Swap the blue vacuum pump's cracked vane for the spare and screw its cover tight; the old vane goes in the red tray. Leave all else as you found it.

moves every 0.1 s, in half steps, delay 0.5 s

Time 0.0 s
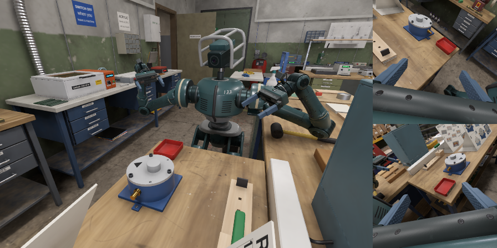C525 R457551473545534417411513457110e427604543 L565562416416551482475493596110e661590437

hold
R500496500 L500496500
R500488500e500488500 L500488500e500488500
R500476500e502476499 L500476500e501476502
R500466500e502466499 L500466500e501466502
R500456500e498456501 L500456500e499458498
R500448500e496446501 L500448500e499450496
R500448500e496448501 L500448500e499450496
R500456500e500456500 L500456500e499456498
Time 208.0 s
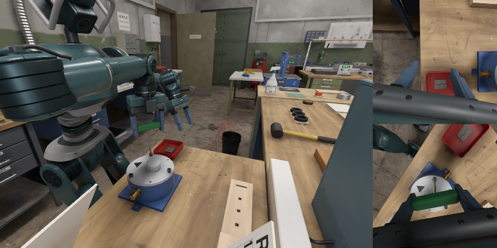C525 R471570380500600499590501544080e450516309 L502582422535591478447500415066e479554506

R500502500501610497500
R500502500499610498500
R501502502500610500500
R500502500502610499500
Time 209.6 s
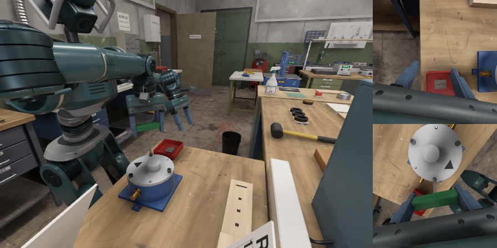C525 R471570380500600500406500466080e448509308 L502583422535591478447500415066e479554506

R502488499500430500500e497496497
R502494499500404500500
R500498500501394502500
R500500500501396502500
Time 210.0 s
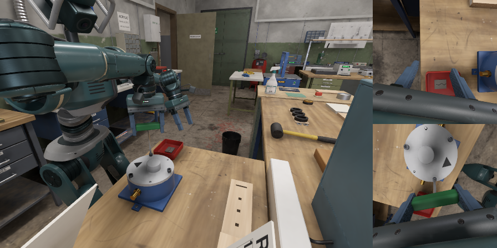C525 R471570380500600500403500476080e449509309 L502582422535591478447500415066e479554506

R502500499500398500500
R502500499500398500500e502508499
R500498500500398500500
R500498500500398500500
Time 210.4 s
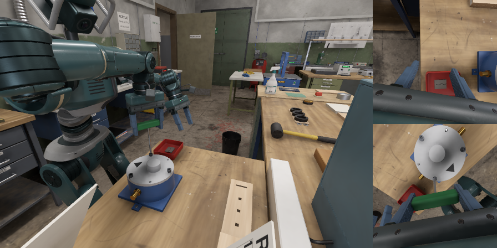C525 R471568380500600500425500434080e448509309 L502583422535591478447500415066e479554506

R500500500500398500500
R501500502500396500500e503508501
R501500502500396500500
R501500502501398502500
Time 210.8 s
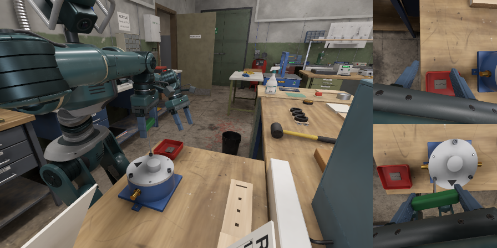C525 R471569380500600500493500400080e449512308 L502582422535591478447500415066e479554506

R500500500499398503500e503506501
R500500500498398501500
R498500501500398500500
R498500501501398502500
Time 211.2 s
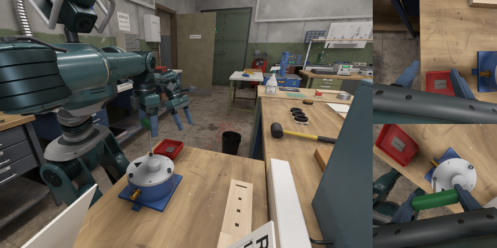C525 R471568380500600500565500424080e449514308 L502582422535591478447500415066e479554506

R500500500500398500500e500504500
R501500502500398500500
R498500501500398500500
R500500500501398502500
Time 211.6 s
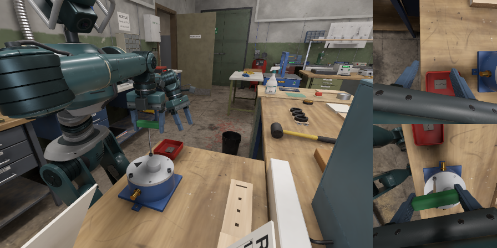C525 R471568380500600500599500490080e450515308 L502583422535591478447500415066e479554506

R500500500500398500500
R500500500498398501500e503502501
R498500501498396501500
R500498500500396500500
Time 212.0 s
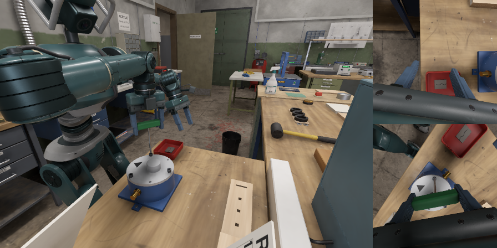C525 R471568380500600500579500562080e450517308 L502583422535591478447500415066e479554506

R499500498500398500500
R499502498500402500500
R500508500500424500500
R500514500498450501500e501502502
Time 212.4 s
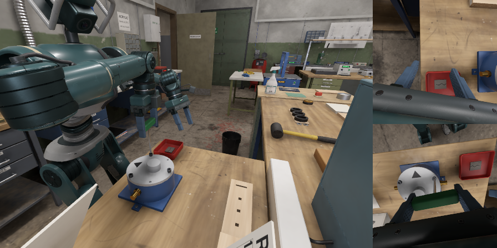C525 R471569380500600500514500599080e450519308 L502582422535591478447500415066e479554506

R500512500498474501500 Le501500502
hold
R500502500
hold
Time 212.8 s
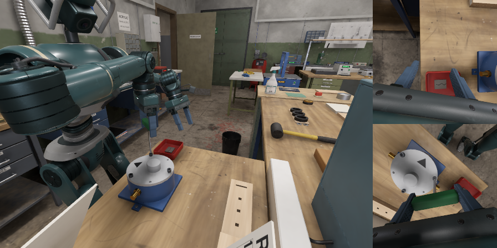C525 R471569380500600500442500581080e450521308 L502583422535591478447500415066e479554506

R500502500500508500500
R500502500502546499500
R500502500502588499500
R500502500500608500500
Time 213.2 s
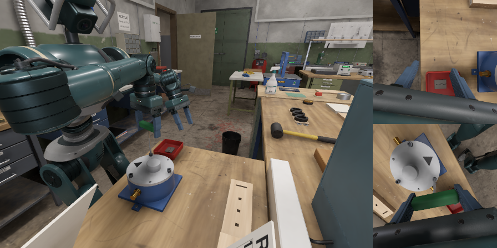C525 R471570380500600499424500565080e450521308 L502582422535591478447500415066e479554506

R501502502500610500500
R501502502500610500500
R500502500502610499500
R500502500502610499500e497492497
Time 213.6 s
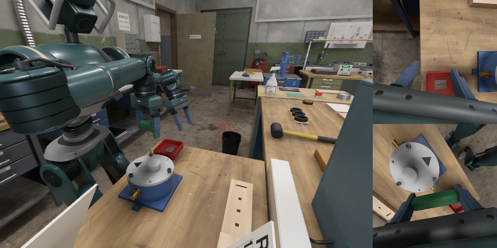C525 R471570380500600500434500575080e450521308 L502583422535591478447500415066e479554506

R500502500502612499500
R501502502500610500500
R501502502500610500500
R501502502502610499500e497490499
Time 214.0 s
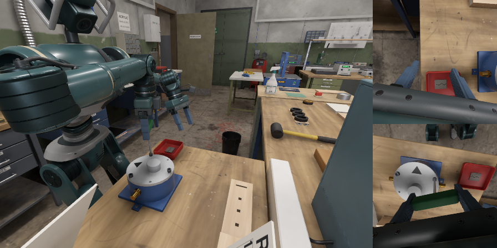C525 R471570380500600499508501600080e451521308 L502583422535591478447500415066e479554506

R500502500502608499500
R500502500502608499500
R500502500502610499500
R500502500501610497500
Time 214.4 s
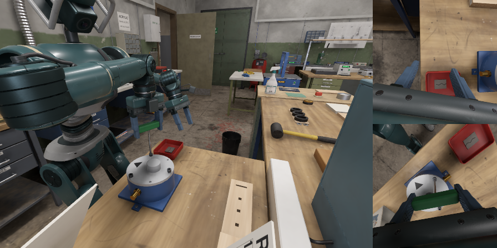C525 R471571380500600499579500562080e450519308 L502582422535591478447500415066e479554506

R501502502501610497500e497488499
R501502502502610499500
R501502502502610499500
R501502502501608497500
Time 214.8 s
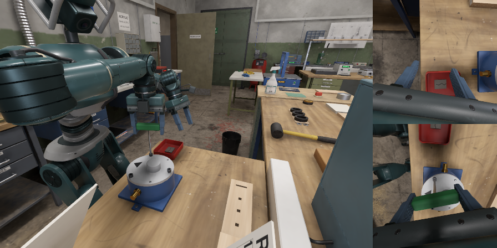C525 R471571380500600499599500485080e450518308 L502583422535591478447500415066e479554506

R501502502501608497500e497490499
R501502502501610497500
R500502500501610497500
R500502500501608497500
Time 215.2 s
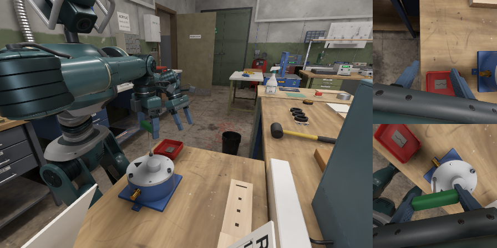C525 R471571380500600500556500417080e450516308 L502582422535591478447500415066e479554506

R501502502502608499500e498490501
R501502502500610500500
R501502502499602498500
R500502500499564498500
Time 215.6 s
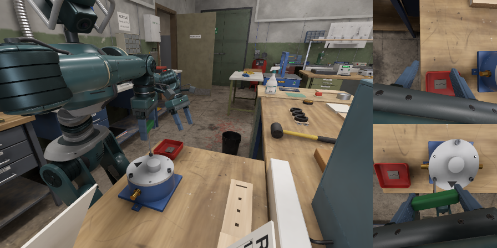C525 R471571380500600500478499402080e449514308 L502582422535591478447500415066e479554506

R500502500502524499500
hold
hold
R500494500500482500500
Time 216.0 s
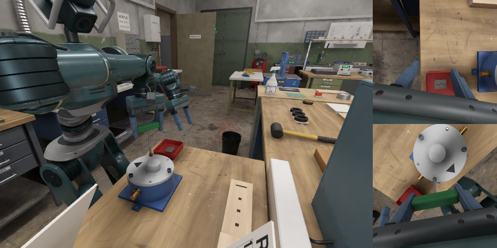C525 R471571380500600500414499449080e449512308 L502582422535591478447500415066e479554506

R500488500500460500500
R500488500500430500500e498494501
R502494499500404500500
R503498501500394500500
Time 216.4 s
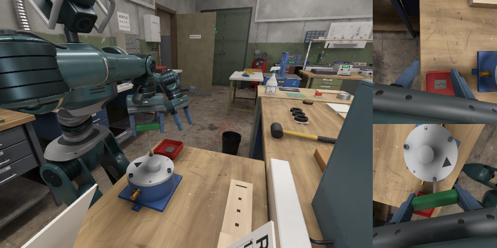C525 R471571380500600500403500476080e449512308 L502583422535591478447500415066e479554506

R502498499500396500500
R500500500500398500500
R500500500500398500500
R500500500498398501500e503504501
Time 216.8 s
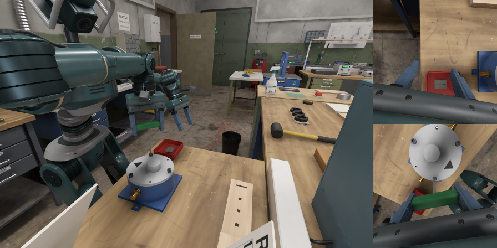C525 R471569380500600500414500449080e449511308 L502583422535591478447500415066e479554506

R500500500498398501500
R501500502500398500500
R501500502501398502500
R500500500501396502500
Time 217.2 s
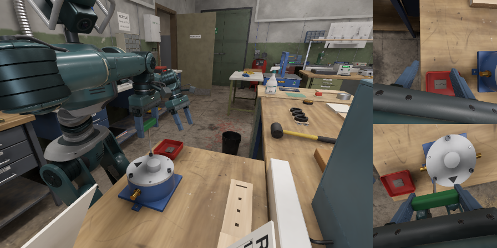C525 R471569380500600500475500403080e449514308 L502582422535591478447500415066e479554506

R500500500500396500500e500504500
R500500500500398500500
R500500500500398500500
R500500500500398500500
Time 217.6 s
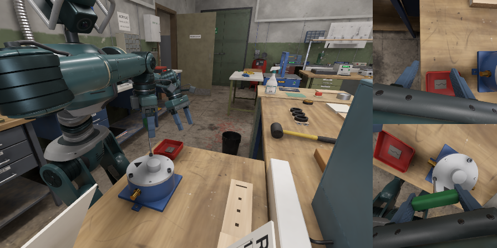C525 R471569380500600500549500413080e450516308 L502582422535591478447500415066e479554506

R500500500498398501500
R500498500498398501500e503504503
R501500502501396502500
R498500501501396502500
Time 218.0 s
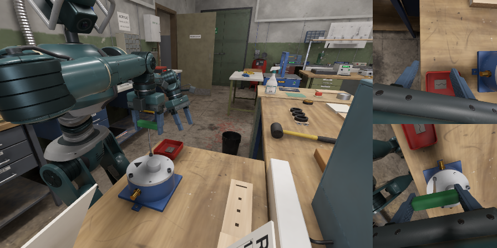C525 R471569380500600500596500472080e450517308 L502583422535591478447500415066e479554506

R498500501500398500500e499502498
R500500500500398500500
R500500500498398501500
R500500500498398501500
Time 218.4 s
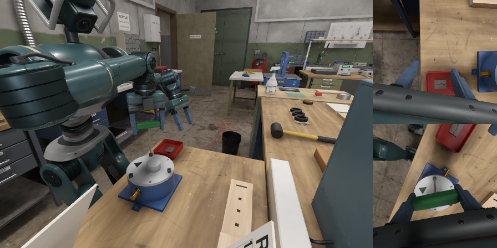C525 R471569380500600500589500546080e450519308 L502582422535591478447500415066e479554506

R498500501500398500500
R499498498501398502500
R499500498500402500500e497500499
R500508500500424500500
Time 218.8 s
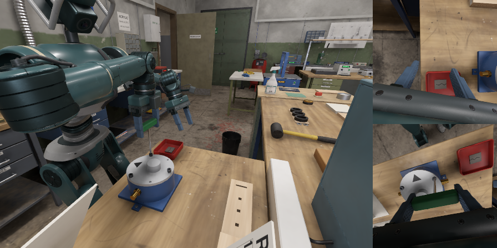C525 R471569380500600500522500598080e450521308 L502583422535591478447500415066e479554506

R500514500500450500500
R500510500500474500500
R500506500
hold
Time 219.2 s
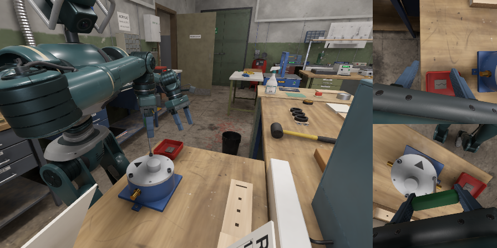C525 R471569380500600500449500586080e450522308 L502582422535591478447500415066e479554506

hold
R500502500500546500500
R501502502500592500500
R501502502500610500500
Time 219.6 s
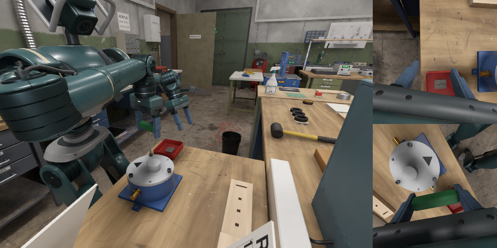C525 R471571380500600500424500565080e450524308 L502582422535591478447500415066e479555506

R501502502500610500500e500490500
R500502500502610499500
R500502500502610499500
R500502500502610499500
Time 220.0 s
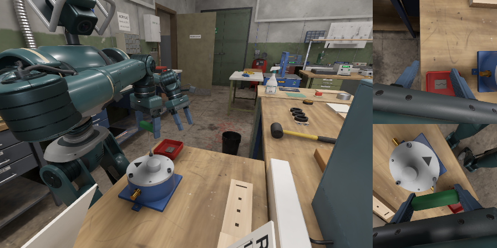C525 R471571380500600500433500574080e450524308 L502583422535591478447500415066e479555506

R501502502500610500500
R501502502500610500500e500490500
R500502500502610499500
R500502500502610499500
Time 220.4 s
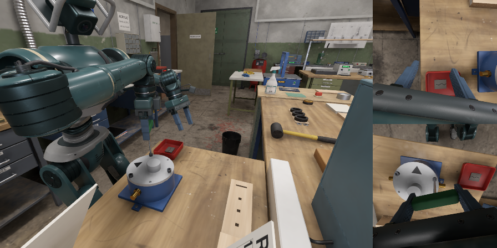C525 R471571380500600500507500600080e450522308 L502583422535591478447500415066e479555506

R500502500502610499500
R501502502502610499500e497492499
R501502502501608497500
R501502502501608497500
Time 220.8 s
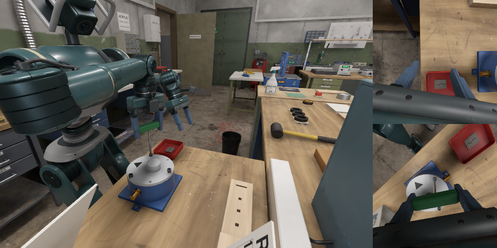C525 R471571380500600499578501563080e451521309 L502582422535591478447500415066e479555506

R501502502502610499500e497492499
R501502502502610499500
R501502502501608497500
R500502500501610497500e495488498
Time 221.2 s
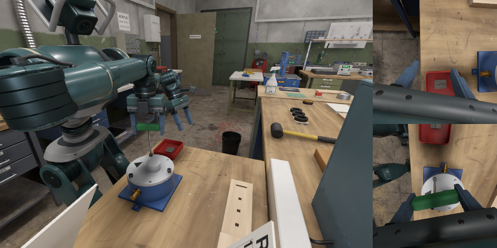C525 R471571380500600500599500485080e450519308 L502583422535591478447500415066e479555506

R500502500501610497500
R501502502501608497500
R501502502501608497500
R501502502501610497500
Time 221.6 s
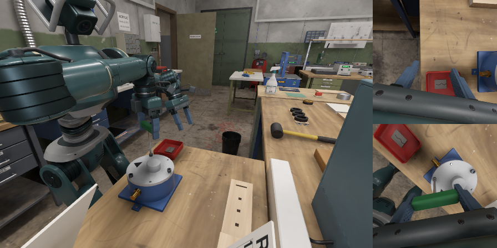C525 R471571380499600499557500418080e450517308 L502582422535591478447500415066e479555506

R501502502502610499500e498490501
R501502502502610499500
R501502502499602498500
R501502502499564498500
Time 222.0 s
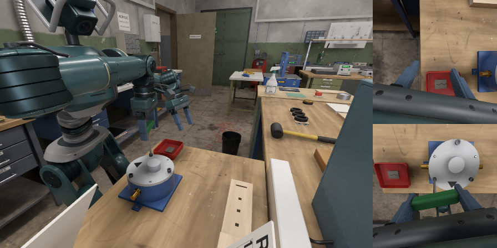C525 R471571380500600500479500402080e449515308 L502583422535591478447500415066e480555506

hold
hold
hold
R500496500502482499500
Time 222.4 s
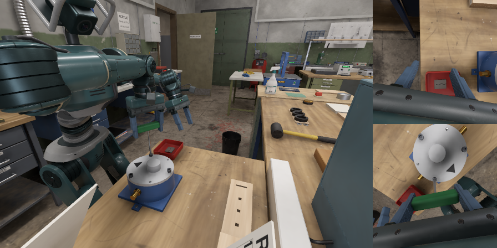C525 R471571380500600500414500449080e449513308 L502582422535591478447500415066e479555506

R502488499502462499500
R502488499500430500500e497496499
R502492499500404500500
R500496500501396502500
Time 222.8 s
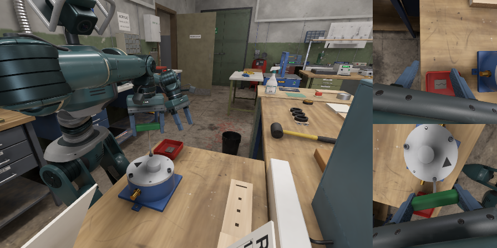C525 R471571380500600499403500475080e449513309 L502583422535591478447500415066e479555506

R500498500501396502500
R500500500500396500500
R500502500500398500500e503508501
R500500500500398500500
